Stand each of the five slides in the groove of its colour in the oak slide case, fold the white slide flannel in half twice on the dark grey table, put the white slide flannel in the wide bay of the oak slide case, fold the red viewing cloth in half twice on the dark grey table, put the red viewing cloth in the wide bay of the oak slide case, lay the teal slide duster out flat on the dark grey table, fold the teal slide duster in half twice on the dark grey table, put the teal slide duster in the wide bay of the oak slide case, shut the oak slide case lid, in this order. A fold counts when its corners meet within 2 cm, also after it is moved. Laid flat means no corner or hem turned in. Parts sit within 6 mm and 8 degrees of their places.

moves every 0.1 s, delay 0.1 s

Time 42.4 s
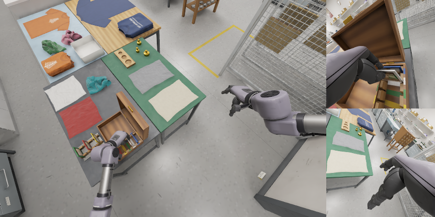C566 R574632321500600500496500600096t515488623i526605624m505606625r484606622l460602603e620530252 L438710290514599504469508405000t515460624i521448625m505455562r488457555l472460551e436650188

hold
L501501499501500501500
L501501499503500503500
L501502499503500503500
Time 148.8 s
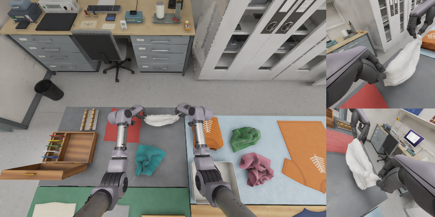C566 R531701330485599500430489570000t516542622i521557625m505553624r488543556l472540551e552648235 L472702328535593493459508409000t516463625i521448626m505451624r488457556l472460551e456648231

R500484508500500501500 L499485509500500497500
R500487506 L499488507500501497500
R500492503500500501500 L499493504
hold
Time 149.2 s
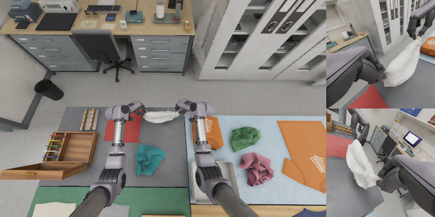C566 R531694333483599500430488570000t516542622i521557625m505553624r488543556l472540551e552647238 L471696331539592492459510409000t516463625i521448626m505451624r488457556l472460551e454647234

R500500499
hold
hold
hold
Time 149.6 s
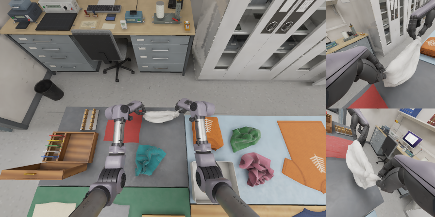C566 R531694333483598500430488570000t516542622i521557625m505553624r488543556l472540551e553647238 L471696331539592492459510409000t516463625i521448626m505451624r488457556l472460551e454647235

hold
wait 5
R497493500501499502500 L503501500499498498500
R495487499501498504500 L506502500498497496500
R494483498501498505500 L508502499498496495500
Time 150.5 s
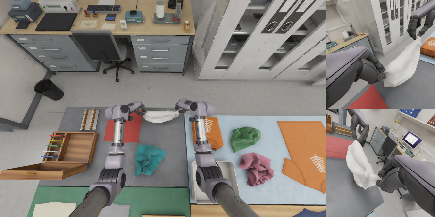C566 R530693333481598500430486570000t516542622i521557625m505553624r488543556l472540551e553647238 L472696331540591492460510409000t516463625i521448626m505451624r488457556l472460551e454647235

R493481498501497506500 L508502499498495495500
R492479497501497507500 L508503499497495494500
R491477497502497508500 L509503499497495493500
R490476497502496508500 L510503499497494493500
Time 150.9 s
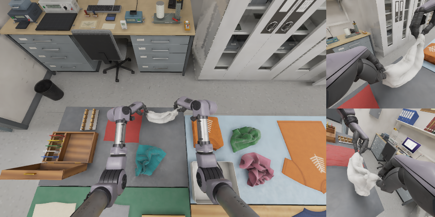C566 R527685332473596501428479567000t516542622i521557625m505553624r488543556l472540551e554647238 L476697331548588492467509406000t516463625i521448626m505451624r488457556l472460551e455647234

R491475497501496508500 L511503498497494493500
R491474498501496508500 L512503499497494492500
R490475498502496508500 L511503499497494492500
R489474497502496509500 L510504499496494493500
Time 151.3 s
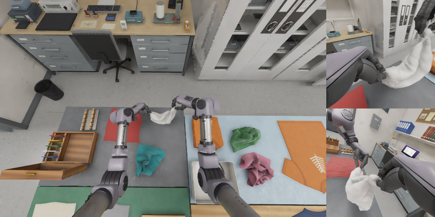C566 R522674331462593501428470562000t516542622i521557625m505553624r488543556l472540551e555647238 L481698331558581493476508403000t515463625i521448626m505451624r488457556l472460551e456647232

R490475497502497509500 L510504498496494493500
R490475497501496508500 L511503499497494493500
R490475497501496508500 L511503498497494493500
R491475498502496508500 L510503499497494493500
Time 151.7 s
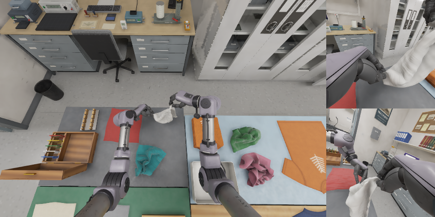C566 R517663329451587501429459557000t516542622i521557625m505553624r488543556l472540551e556647238 L485700330567574494486505401000t515463625i521448626m505451624r488457556l472460551e458648231

R491477497502497508500 L510503499497494493500
R491479497501497508500 L509503499498495494500
R492481498501497507500 L508503498498495494500
R493482499501497506500 L507503499498495494500
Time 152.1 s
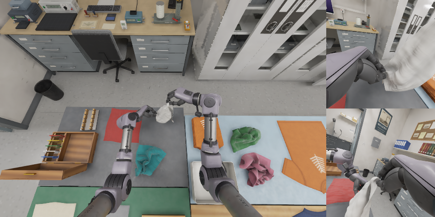C566 R513652328441581501431450553000t515543622i521557625m505553624r488543556l472540551e557647239 L490701330574567497494502400000t515463625i521448626m505451624r488457556l472460551e460648229

R494484499501497505500 L507503499498496495500
R497490499
hold
R500499500500500501500 Lm500512493
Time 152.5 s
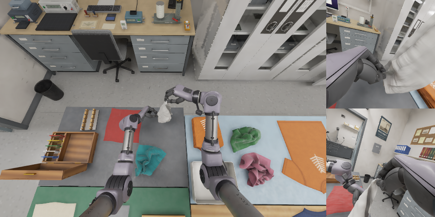C566 R510646328436577499433445549000t515543622i521555625m505552624r488543556l472540551e557646241 L493701330579561500500500400000t515463625i521448626m505451625r488457556l472460551e461648228

Ri499487495
hold
hold
Rt503522490i499487494m500490495
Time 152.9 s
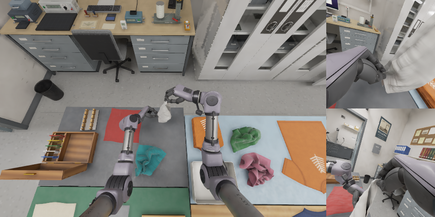C566 R510646328436577500433444549000t515543622i521555625m505552624r488543556l472540551e557646241 L493701330579561500500500400000t515463625i521448626m505451625r488457556l472460551e461648228

hold
hold
Ri499486494
Rm500489494
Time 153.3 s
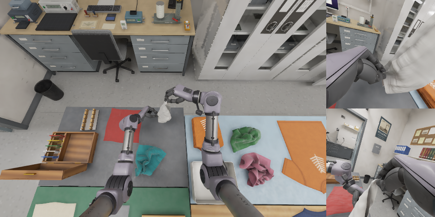C566 R510646328436577500433444549000t515543622i521555625m505552624r488543556l472540551e557646241 L493701330579561500500500400000t515463625i521448626m505451625r488457556l472460551e461648228

hold
hold
hold
hold
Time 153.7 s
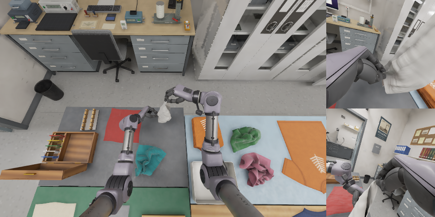C566 R510646328436577500433444549000t515543622i521555625m505552624r488543556l472540551e557646241 L493701330579561500500500400000t515463625i521448626m505451625r488457556l472460551e461648228

hold
hold
hold
hold
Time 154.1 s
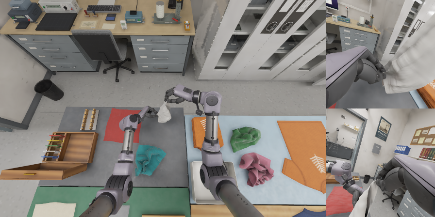C566 R510646328436577500433444549000t515543622i521555625m505552624r488543556l472540551e557646241 L493701330579561500500500400000t515463625i521448626m505451625r488457556l472460551e461648228

hold
hold
hold
hold
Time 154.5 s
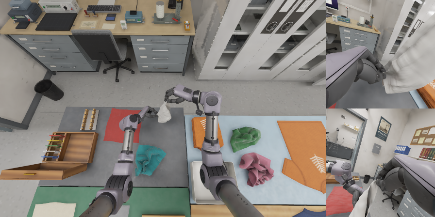C566 R510646328436577500433444549000t515543622i521555625m505552624r488543556l472540551e557646241 L493701330579561500500500400000t515463625i521448626m505451625r488457556l472460551e461648228

hold
hold
hold
hold
hold
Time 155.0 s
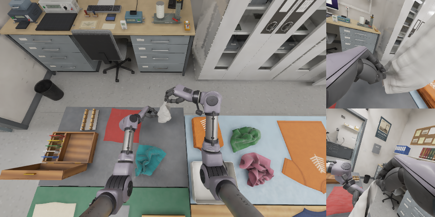C566 R510646328436577500433444549000t515543622i521555625m505552624r488543556l472540551e557646241 L493701330579561500500500400000t515463625i521448626m505451625r488457556l472460551e461648228

hold
Lt503472488i499515494m500510494l500500501
Lt501488495i500501499m500496499r500501504l500501503
Lt500512499i502482500m500478501r500503507l501503506
Lt500524500i502476500m500475501r500501506l500501505
R500500500 L500500500t500527501i502475499m500478501r500501506l500501505
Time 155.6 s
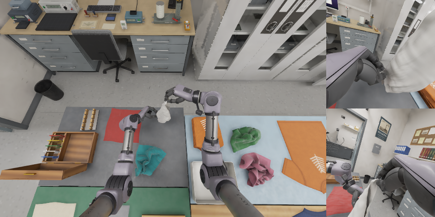C566 R510646328436576500433444549000t515543622i521555625m505552624r488543556l472540551e557646241 L493701329579562500500500400013t515466624i522439626m505437625r489460561l473462555e461649228

Lt500515500m500487500r500500504l500500504
Li501494499
Li500499500r500500501l500500501
hold
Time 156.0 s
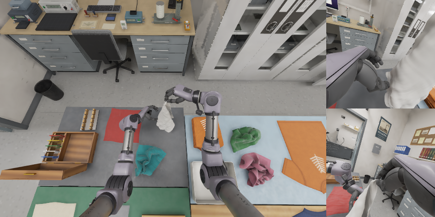C566 R510646328436576499433444549000t515543622i521555625m505552624r488543556l472540551e557646241 L493701329579562500500500400052t515487624i524419625m505420626r489460566l473462560e461648228

hold
Lt500499500
hold
hold
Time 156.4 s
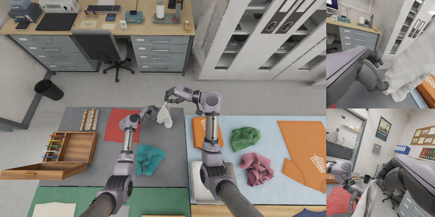C566 R510646328436576499433444549000t515543622i521555625m505552624r488543556l472540551e557646241 L493701329579562500500500400052t515487624i524420625m505419626r489460566l473462560e461648228

hold
hold
hold
hold
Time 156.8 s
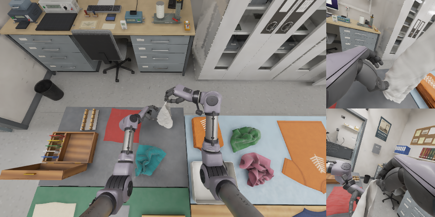C566 R510646328436576499433444549000t515543622i521555625m505552624r488543556l472540551e557646241 L493701329579562500500500400052t515487624i524420625m505419626r489460566l473462560e461648228

L500500500499500500500
L498499500
L495498500
L491496500
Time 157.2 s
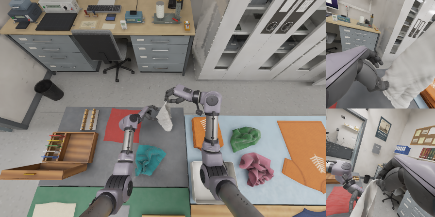C566 R510646328436577499433444549000t515543622i521555625m505552624r488543556l472540551e557646241 L492701330579562499500499400052t515487624i524420625m505419626r489460566l473462560e461648228

L488494500
L486494500
L484494500
L485494500
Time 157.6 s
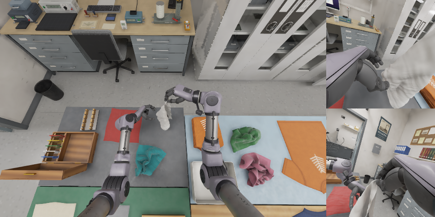C566 R510646328436576499433444549000t515543622i521555625m505552624r488543556l472540551e557646241 L487699329579562499500499400052t515487624i524420625m505419626r489460566l473462560e458649227

L486494500
L487494500
L488495500
L491496500
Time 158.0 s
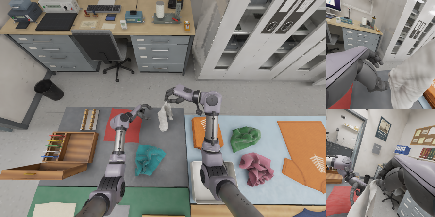C566 R510646328436576499433444549000t515543622i521555625m505552624r488543556l472540551e557646241 L481696329579562500500499400052t515487624i524420625m505419626r489460566l473462560e453649227

L496498500
hold
hold
hold
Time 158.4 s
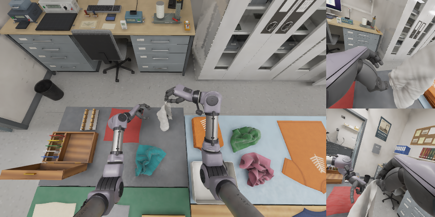C566 R510646328436577499433444549000t515543622i521555625m505552624r488543556l472540551e557646241 L479695329579562499500499400052t515487624i524420625m505419626r489460566l473462560e452650226

hold
hold
hold
hold
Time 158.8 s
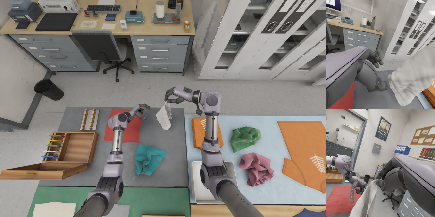C566 R510646328436577499433444549000t515543622i521555625m505552624r488543556l472540551e557646241 L479695329579562499500499400052t515487624i524420625m505419626r489460566l473462560e452650226

hold
hold
hold
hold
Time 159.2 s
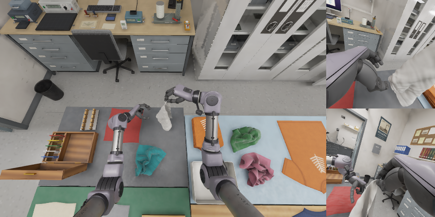C566 R510646328436576499433444549000t515543622i521555625m505552624r488543556l472540551e557646241 L479695329579562499500499400052t515487624i524420625m505419626r489460566l473462560e452650226

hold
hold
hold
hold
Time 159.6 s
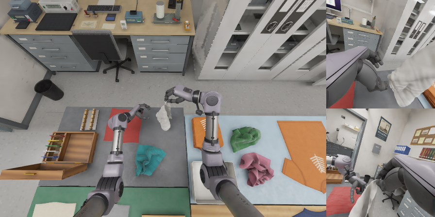C566 R510646328436576499433444549000t515543622i521555625m505552624r488543556l472540551e557646241 L479695329579562499500499400052t515487624i524420625m505419626r489460566l473462560e452650226

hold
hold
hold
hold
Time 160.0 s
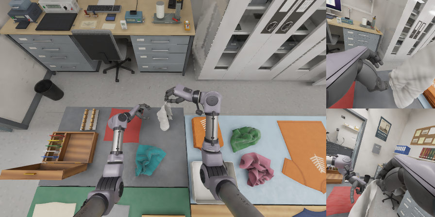C566 R510646328436576499433444549000t515543622i521555625m505552624r488543556l472540551e557646241 L479695329579562499500499400052t515487624i524420625m505419626r489460566l473462560e452650226

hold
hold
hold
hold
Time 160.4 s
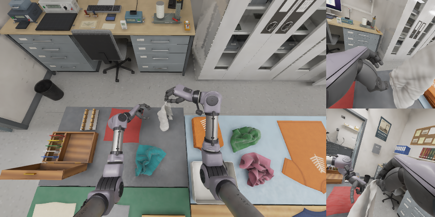C566 R510646328436577499433444549000t515543622i521555625m505552624r488543556l472540551e557646241 L479695329579562499500499400052t515487624i524420625m505419626r489460566l473462560e452650226

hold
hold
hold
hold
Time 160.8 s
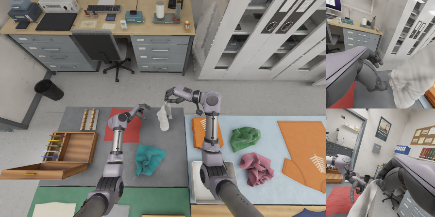C566 R510646328436577499433444549000t515543622i521555625m505552624r488543556l472540551e557646241 L479695329579562499500499400052t515487624i524420625m505419626r489460566l473462560e452650226

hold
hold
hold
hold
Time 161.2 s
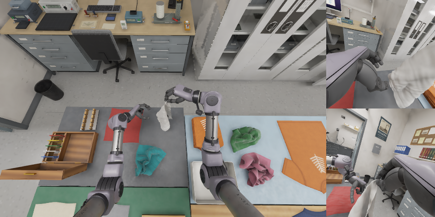C566 R510646328436576499433444549000t515543622i521555625m505552624r488543556l472540551e557646241 L479695329579562499500499400052t515487624i524420625m505419626r489460566l473462560e452650226

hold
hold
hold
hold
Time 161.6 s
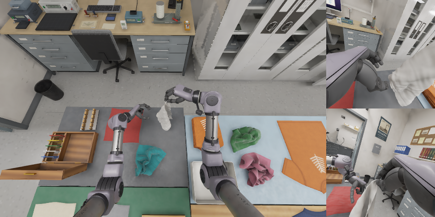C566 R510646328436576499433444549000t515543622i521555625m505552624r488543556l472540551e557646241 L479695329579562499500499400052t515487624i524420625m505419626r489460566l473462560e452650226

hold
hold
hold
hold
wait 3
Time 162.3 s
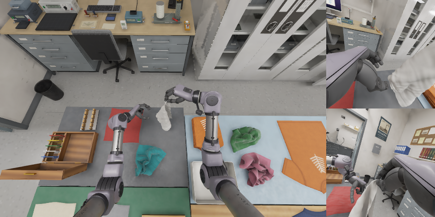C566 R510646328436576499433444549000t515543622i521555625m505552624r488543556l472540551e557646241 L479695329579562499500499400052t515487624i524420625m505419626r489460566l473462560e452650226

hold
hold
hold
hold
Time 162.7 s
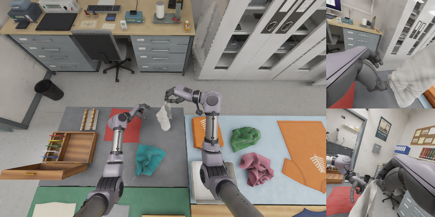C566 R510646328436576499433444549000t515543622i521555625m505552624r488543556l472540551e557646241 L479695329579562499500499400052t515487624i524420625m505419626r489460566l473462560e452650226

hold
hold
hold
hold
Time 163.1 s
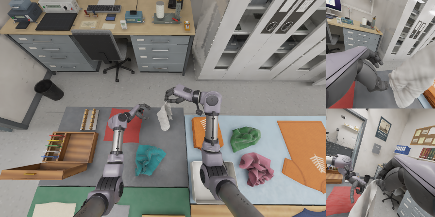C566 R510646328436576499433444549000t515543622i521555625m505552624r488543556l472540551e557646241 L479695329579562499500499400052t515487624i524420625m505419626r489460566l473462560e452650226

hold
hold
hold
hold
